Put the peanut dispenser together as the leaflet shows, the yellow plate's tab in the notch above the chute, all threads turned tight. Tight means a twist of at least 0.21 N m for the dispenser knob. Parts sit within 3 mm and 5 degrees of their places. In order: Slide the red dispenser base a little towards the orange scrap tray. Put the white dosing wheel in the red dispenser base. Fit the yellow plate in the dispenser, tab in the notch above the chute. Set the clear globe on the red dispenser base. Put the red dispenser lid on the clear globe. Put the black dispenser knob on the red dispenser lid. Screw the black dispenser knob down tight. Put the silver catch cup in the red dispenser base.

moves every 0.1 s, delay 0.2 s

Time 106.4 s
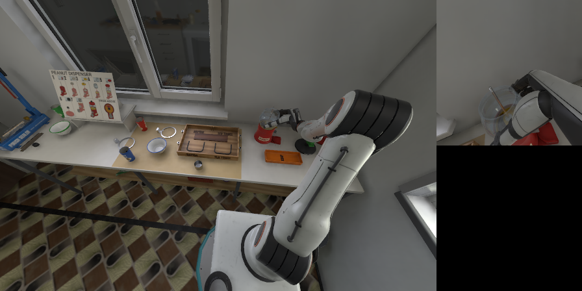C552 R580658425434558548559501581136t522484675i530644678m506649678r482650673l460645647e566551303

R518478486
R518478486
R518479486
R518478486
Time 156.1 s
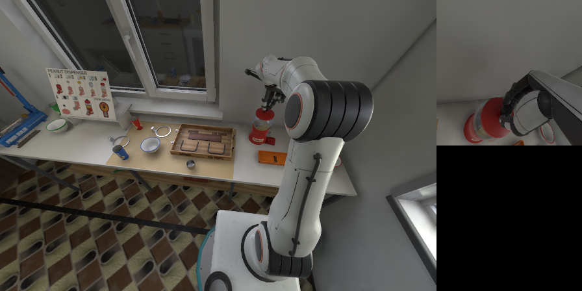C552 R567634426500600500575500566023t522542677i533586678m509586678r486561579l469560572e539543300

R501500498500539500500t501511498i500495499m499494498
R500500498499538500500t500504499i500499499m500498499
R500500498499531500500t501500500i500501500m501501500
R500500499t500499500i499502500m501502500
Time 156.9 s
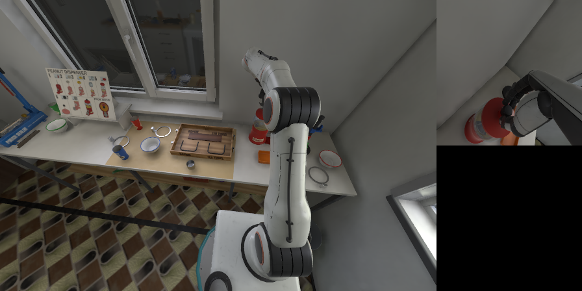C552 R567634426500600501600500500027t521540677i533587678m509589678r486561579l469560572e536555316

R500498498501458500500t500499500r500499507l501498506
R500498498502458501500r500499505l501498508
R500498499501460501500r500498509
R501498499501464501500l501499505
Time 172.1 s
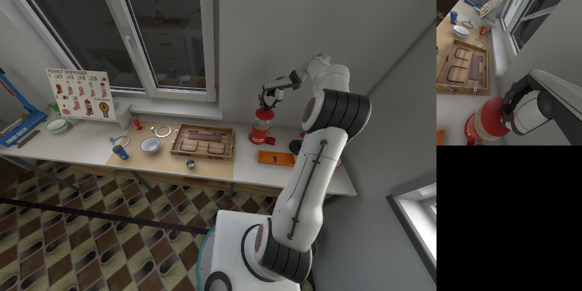C552 R566634425500600499423501564021t519544677i534588679m509586677r486558584l470558575e558554311

R499499498501530499500t505517495r499502499l500501499
R499499499501527499500
R499499499501525499500
R499499498501524498500t506517496i498490497r500502499
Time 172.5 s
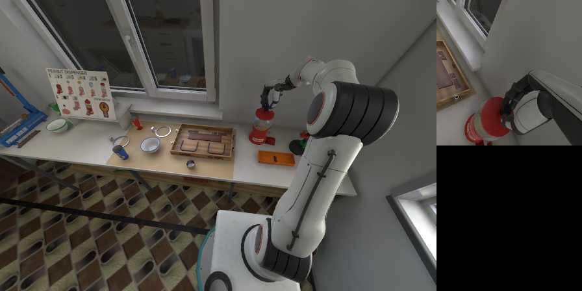C552 R567634426499600499472501596021t519545677i534588679m509586677r486559580l469559573e551544300

R499499499500523498500
R499499499500523499500
R499499499500522499500
R499499499500523499500
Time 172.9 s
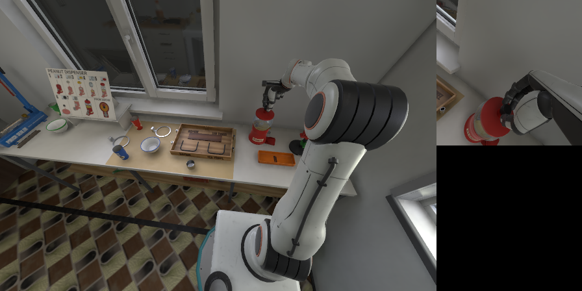C552 R567634425499600500508501600021t520544677i534588679m509586677r486561579l469559572e546541295

R499500499500524499500
R499500499500524499500
R499500499500524499500
R499500499499530499500
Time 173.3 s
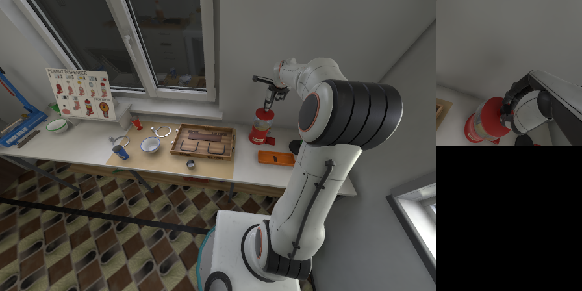C552 R567634425498600500542501591021t521544677i534588679m509586677r486561579l469559572e543540294

R499500499499536499500
R500500500499540498500
R500499500499541498500
R500499500499540499500t503510497i499494498m500497499
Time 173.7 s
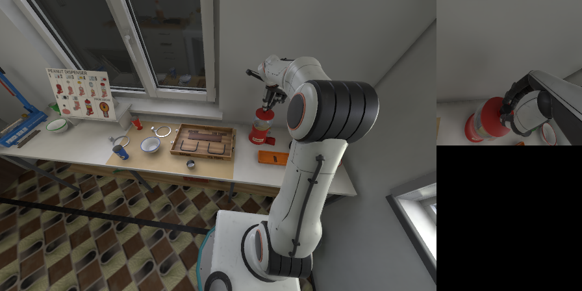C552 R567634425498600501577501564021t521545677i534588679m509586677r486561579l469559572e539543299

R501499500499538499500t500502500i500499500m500499500
R501499499499528499500t500499500i500501500m500501500
R500500499499512500500i500502500m500502500
R501500499499494500500t501499500i500503500m500502500
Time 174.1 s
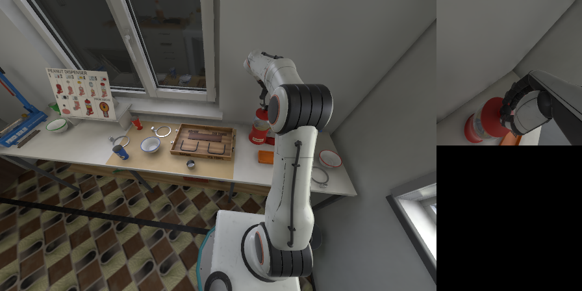C552 R567634425500600501600500509022t520543677i534588678m509586677r486561579l469559572e536553313

R501499499499479500500t501498500i500503500m500503500
R501499499500469500500t501494499i500507500m500508500r500498503l501498503
R501498498500462500500m500507500r500496505l500498505
R500498498501458500500t501497499i499503499r500497509l501497508
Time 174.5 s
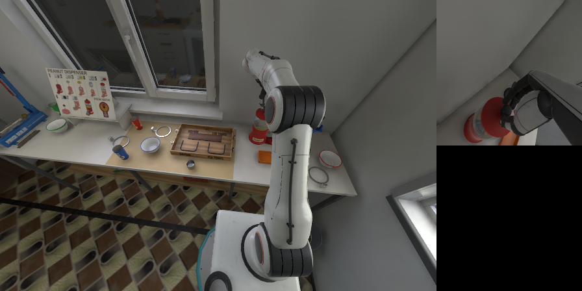C552 R567634425500600500600500507027t520541677i534590679m509588677r486561579l469559572e536553313

R500498499502459501500r500499508l501498507
R500499499501461501500t500501500r500500506l500500504
R500498499501467501500l500500502
R501498499502473501500r500500503l501500503
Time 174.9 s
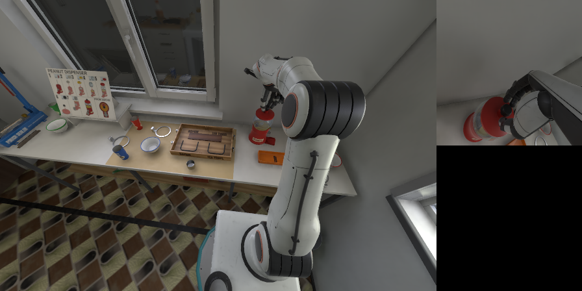C552 R567634425500600499580501560038t521536676i534596678m509595678r486558587l469556579e539543300

R501497498502476501500l501500502
R501498498501477501500l501500502
R501498499501477501500r500499501
R501499499501477501500
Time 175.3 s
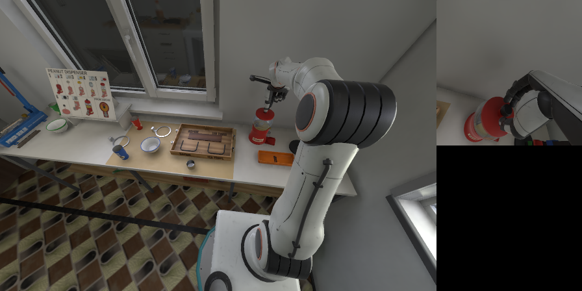C552 R566634425500600499544501590037t521537676i533596678m509595678r486558592l470556583e543541295

R501499499501477501500
R501498500501478501500
R501499499501476501500
R500499499500474501500
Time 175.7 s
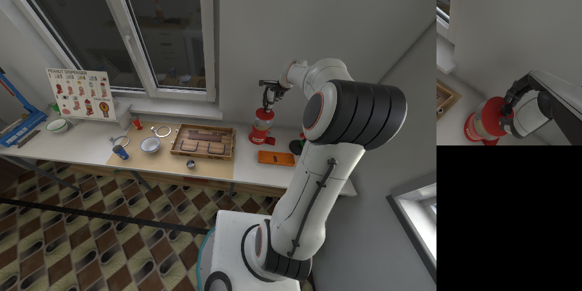C552 R566634425501600499506501600037t521537676i533596678m509595678r486557594l470556585e546541295

R500498500500474501500
R500499500500470501500
R500499499500466502500
R500499499500463502500t500503500i500498500m500497500
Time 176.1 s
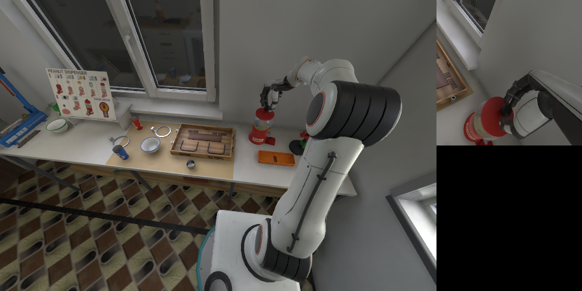C552 R567634425501600499469501595037t521537676i533596678m509595678r486557594l470556585e551544300

R500499499500462501500t500504500i500497500m500496500
R500500499499462501500t500504500i500497500m500496500
R500500499499465501500t500504500i500497500m500496500
R500500499499469501500t500503500i500497500m500496500
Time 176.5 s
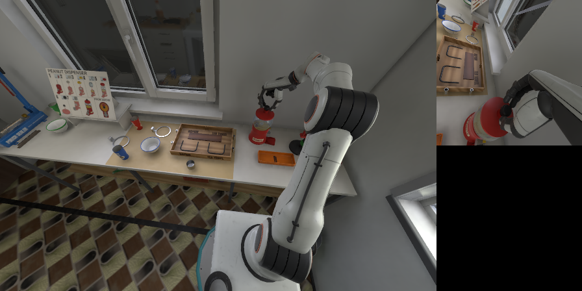C552 R566634425501600500429500571034t521539676i533595678m509594678r486557594l470556585e558554311

R499499499498477501500t500504500i500497500m500496500
R498500499498488501500t500498500i500497500m500501500
Ri500496500m500501500
R499499498t499501500i500501500m501500500
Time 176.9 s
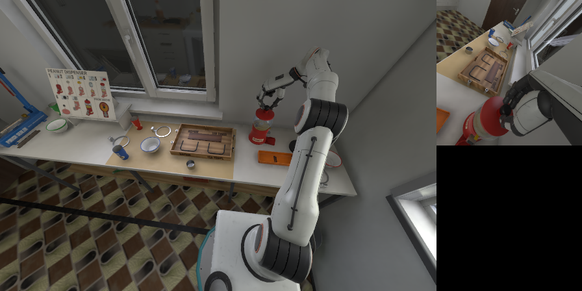C552 R567634425501600501403500525026t522543677i533590678m509588678r486557594l470556585e563571324

Rt500508498i500500499m500496499r500500499l500500499
R500499499500505500500t500509498i500499499r500500496l500500496
R500499499500517500500l501500496
R500499499500527500500m500496499r500500496l501501496
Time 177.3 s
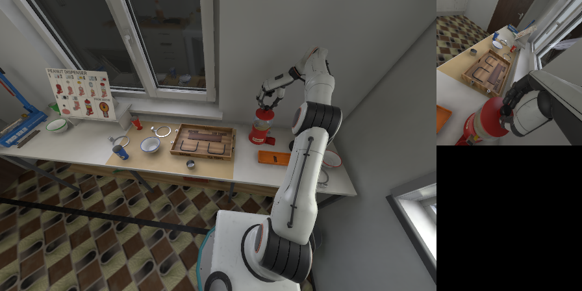C552 R566634425500600500402500522026t521542677i533589677m509588678r486557594l470556584e563573326

R500499498501533500500t501508499i499498500r500500496l501501496
R500499498501537500500t502510498i499497499m500495498r500500496
R500499498501538500500t502512497i499496499m500494498r500501496l500501497
R499499499502538499500t503513497i499495499r500501496l500501497
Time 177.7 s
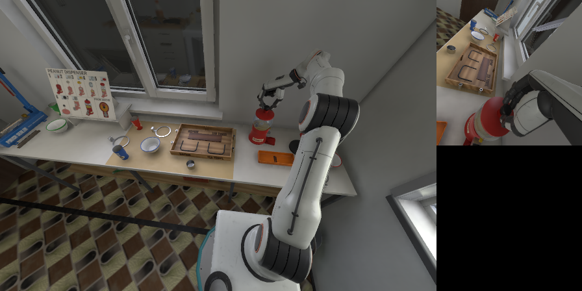C552 R567634425500600499416501555024t520543676i534589677m509588678r486557588l470557579e560560316

R499499499502536499500m500493498r499501496l500501497
R499499499501531499500t503514496m499493497r499501497l500501497
R500499499501527499500r499501497
R500499499501526499500r500502498l500501498
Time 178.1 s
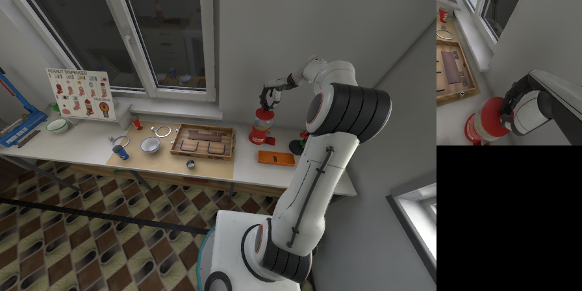C552 R567634426499600499458501591023t521544676i533588677m509588678r486557583l470558575e553547303

R499499499501525498500
R499499499501523498500
R499499499500522499500t502514496i499495498m500495498r499502499
R500499499500522499500
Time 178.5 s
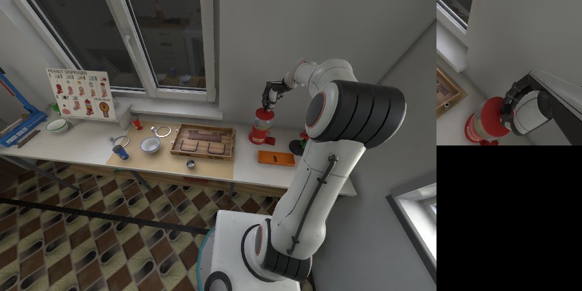C552 R567634426498600499493501600022t521544676i533588678m508587677r486559580l469559573e547542296

R500499500500523499500
R500499500500523499500
R500499499500523499500
R500499499500524498500
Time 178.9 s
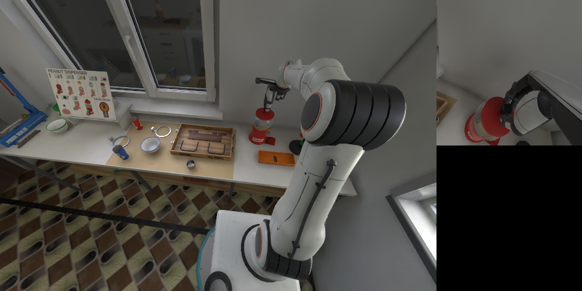C552 R567634425498600500531501595022t521544676i533588677m508587677r485561579l469559572e544540294

R500499500500528498500
R500499500499533499500
R501499500499538499500
R501499500499541499500
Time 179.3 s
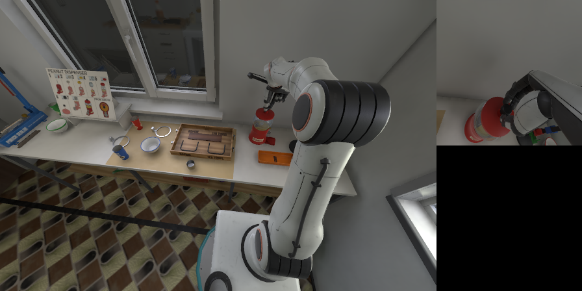C552 R567634425499600501564500577022t521544676i533588677m508587677r485561579l469559572e541541297

R501499500499542499500t502511497i499496499m500495498
R502499500499539499500t501504499i500498499m500498499
R502499499499533499500t501500500i500501500m500501500
R501499499499519499500t501500500i500502500m500502500
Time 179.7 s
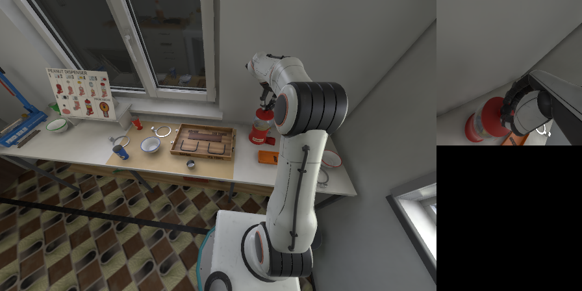C552 R567634425499600501596501528022t521544676i533588677m508587677r485561579l469559572e537549308

R501499499499502499500t501499500i500503500m500502500
R501499499499485500500t501499500i500503500m500503500
R501499499499472500500t501497499i500504500m500504500
R501499498500463500500i500501500
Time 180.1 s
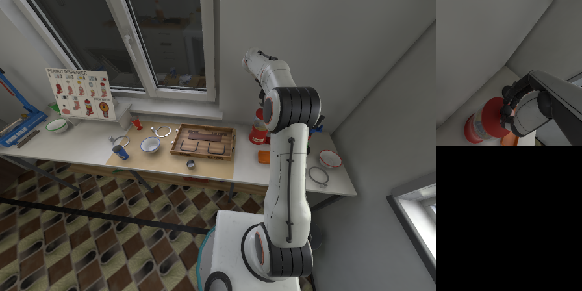C552 R567634425500600501600500498026t520542676i533589677m508588677r485561579l469559572e536555316

R501498498501459500500t499498499
R501498498501459501500t499499500i500500501m500502500r501499502l500499502
R500498499501461501500t500499501i500502501m500503501r501496504l499499502
R500498499502465501500r501498508l500497507
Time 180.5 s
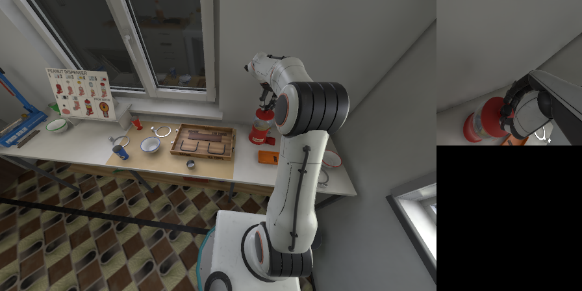C552 R567634425500600499587500549033t521538675i533592677m508592677r485561579l469559572e538546304

R501498499502471501500i500502500r500499506l500499504
R501498499502475501500r499499504l502498507
R501498499501477501500m501500500r499500503l502499506
R501498499501477500500r500500503
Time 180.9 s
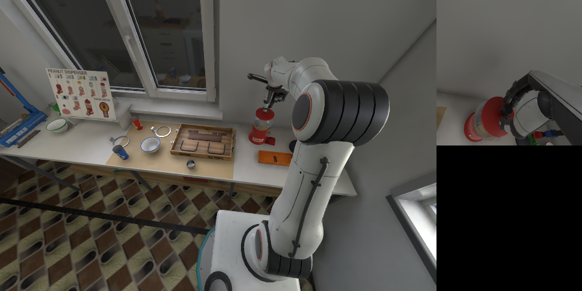C552 R566634426500600499555501584036t521537676i533594678m508595678r487558586l468557577e542541296

R501498499501478501500r500500503
R501499499501478501500r500500503l500500501
R502498499501478501500r500500503l500500501
R501499499500476501500
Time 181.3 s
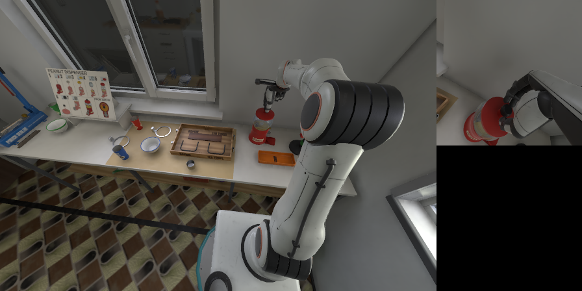C552 R566634425501600499518501598037t521537676i533595678m509595678r486557591l470556584e545541295

R500499499500475501500
R500499500501473501500
R500498500501472502500
R500499499500468502500
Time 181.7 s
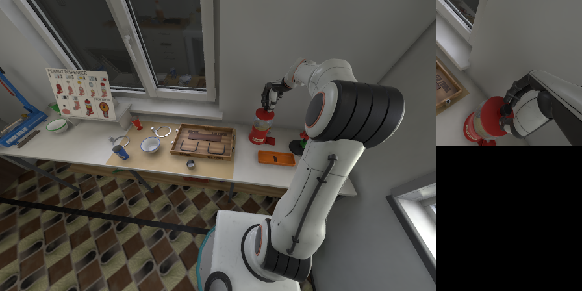C552 R567634425501600499482501598037t521537676i533595678m509595678r486557594l470556585e549543298

R500499499500464501500t500501500m500499500
R500499499499462501500t500505500i500496500m500495500
R500499499499462501500m500495500
R500500499499463501500t500504500i500496500m500495500
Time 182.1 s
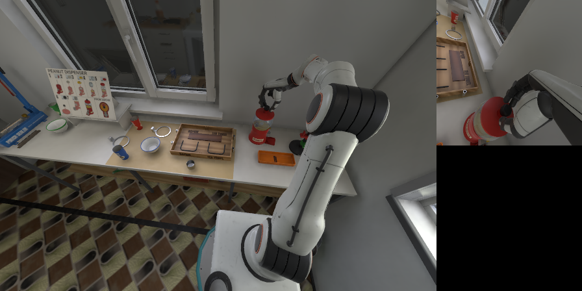C552 R566634426501600500439500579036t521538676i533595678m509595678r486557594l470556585e555550306

R500500499499467501500t500500501i500496500m500495500
R499499499499472501500t500499500i500496500m500495500
R499499499498483501500i500501500m500494500
R499500498498494501500t500506499i500499500m500498499r500500499l501500499
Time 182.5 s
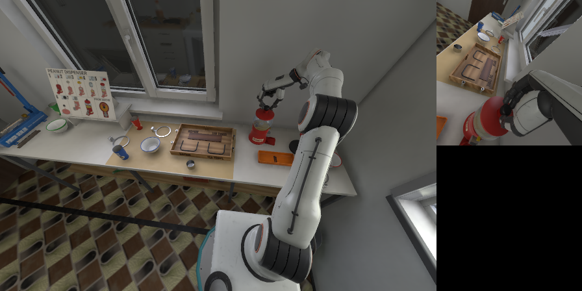C552 R567634425501600501407500537026t521542677i533590678m509589678r486557594l470556585e562565321

Rt501512498i499496499m499497498r500500496l501500496
Rt501516496i499493498m499495497
R500499498500502500500m500494497r500500496l501501496
R499499498500511500500t502515496i499492498m500492497r500500496l501501496
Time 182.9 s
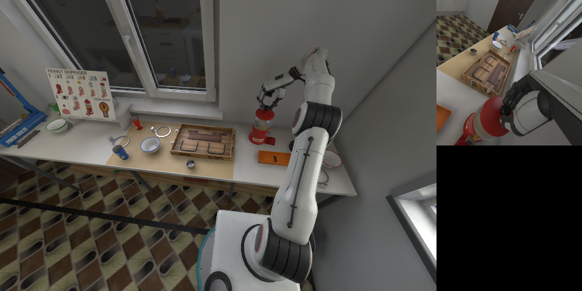C552 R566634425500600500402500522024t521543677i533590678m509586678r486557593l470556584e563573326

R499499498500522500500r500500496
R499499498500531500500r500501496l500501497
R499499498501536500500r500501496l500501497
R499499498501538500500
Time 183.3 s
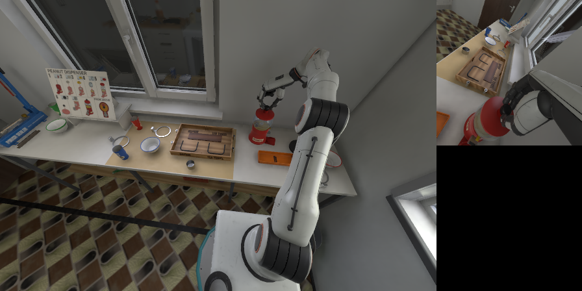C552 R566634425500600499407500538021t520545676i533589678m509586678r486557586l470557578e562566321

R499499498501538500500r499501496l500501497
R499499498501538499500
R499499498501534499500
R499499498501529499500t503515496m500493497r500502499l500501499
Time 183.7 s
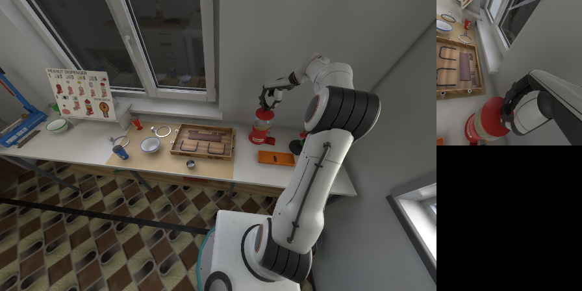C552 R567634426499600498441501581021t520544676i533588678m509585678r486558582l470558574e556550307

R499499498501526499500
R499499498501525498500
R499499498501524499500t503515496r499502499
R499500499500523499500
